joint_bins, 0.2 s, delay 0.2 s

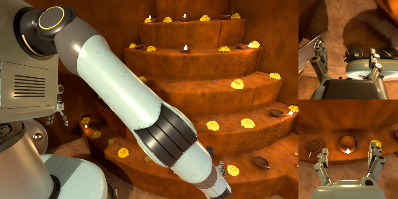R joints -21 51 61 16 37 -150, 282 -650 88, 82 -1 -58, 8 -99 12, 102. L joints 29 0 92 0 -115 0, 420 241 99, -35 0 -94, 0 -100 0, 104. Torso joints 24. Camera -237 -541 692, 85 22 -47, 23 -97 -5

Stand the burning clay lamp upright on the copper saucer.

124 129 130 133 130 125 255 128 128 128 128 128 128 255 128
